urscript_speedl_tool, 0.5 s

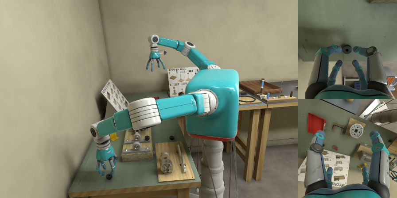R 31 262 1445, 0 100 0, -41 0 -91, 126, tips 0 -73 123, 72 0 123, 0 72 123, -72 0 123. L -241 588 713, 0 100 0, 69 0 72, 42, tips 0 28 123, 28 0 123, 0 -28 124, -27 0 123. Base. Camera 634, -3 33 94, 100 8 0

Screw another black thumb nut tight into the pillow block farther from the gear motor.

speedl(in_tool([0.000, 0.000, 0.000, 0.00, 0.00, 0.00]), a=5) # right
rq_move(0) # right
set_thumb([0.000, 0.000, 0.000]) # right
set_index([0.000, 0.000, 0.000]) # right
set_middle([0.000, 0.000, 0.000]) # right
set_ring([0.000, 0.000, 0.000]) # right
speedl(in_tool([0.001, 0.001, 0.067, 0.00, 0.00, 0.00]), a=5) # left
rq_move(169) # left
set_thumb([0.000, 0.000, 0.000]) # left
set_index([0.000, 0.000, 0.000]) # left
set_middle([0.000, 0.000, 0.000]) # left
set_ring([0.000, 0.000, 0.000]) # left
set_base([0.000, 0.000, 0.000])
